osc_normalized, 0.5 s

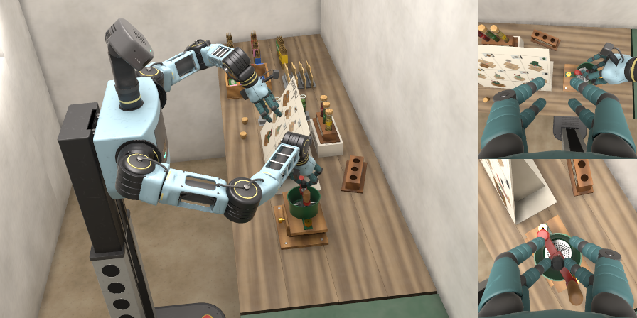R 548 67 1002, 19 38 -91, 87 -49 -2, 35, tips 18 -25 131, 19 26 131, -19 17 130, -19 -17 129. L 460 193 1191, 46 2 -89, 5 -100 0, 36, tips 18 26 132, 19 -26 131, -19 -26 131, -19 26 131. Base. Camera 331 -1358 2175, 0 80 -60, 99 -6 -8

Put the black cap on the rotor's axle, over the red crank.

[-0.003, 0.001, -0.048, 0.000, 0.000, 0.000, 0.37, 0.000, 0.000, 0.000, 0.000, 0.000, 0.000, 0.000, 0.000, 0.000, 0.000, 0.000, 0.000, 0.000, 0.000, 0.000, 0.000, 0.000, 0.000, 0.35, 0.000, 0.000, 0.000, 0.000, 0.000, 0.000, 0.000, 0.000, 0.000, 0.000, 0.000, 0.000, 0.000, 0.000, 0.000]
